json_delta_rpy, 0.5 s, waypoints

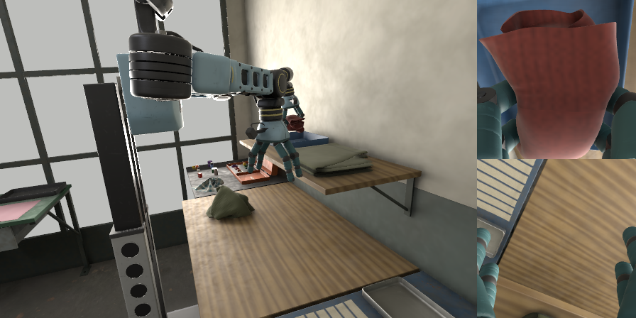R 329 -341 381, 0 0 -100, -51 86 0, 112, tips 19 -66 131, 19 66 131, -19 66 131, -19 -66 131. L 620 114 427, 15 0 -99, -98 14 -15, 19, tips 19 18 131, 19 -17 131, -19 -19 131, -19 18 131. Base. Camera 81 -943 589, 24 94 -25, 96 -27 -8

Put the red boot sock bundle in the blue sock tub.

{"right": {"position": {"x": 0.4, "y": 1.0, "z": 0.2}, "rotation": {"roll": -0.1, "pitch": 0.0, "yaw": 0.0}, "thumb": {"thumb_x": -0.1, "thumb_y": 0.0, "thumb_z": 0.0}, "index": {"index_x": 0.0, "index_y": -0.1, "index_z": 0.1}, "middle": {"middle_x": 0.0, "middle_y": -0.1, "middle_z": 0.1}, "ring": {"ring_x": 0.0, "ring_y": -0.3, "ring_z": -0.1}}, "left": {"position": {"x": 0.5, "y": 1.3, "z": -0.3}, "rotation": {"roll": -0.1, "pitch": 0.0, "yaw": 0.0}, "grip": 0.16, "thumb": {"thumb_x": 0.0, "thumb_y": -0.5, "thumb_z": -0.1}, "index": {"index_x": 0.0, "index_y": 1.0, "index_z": -1.0}, "middle": {"middle_x": 0.0, "middle_y": 1.3, "middle_z": -0.3}, "ring": {"ring_x": 0.0, "ring_y": -0.6, "ring_z": -0.1}}, "base": {"forward": 13.9, "left": 14.9, "turn_left": 0.0}}
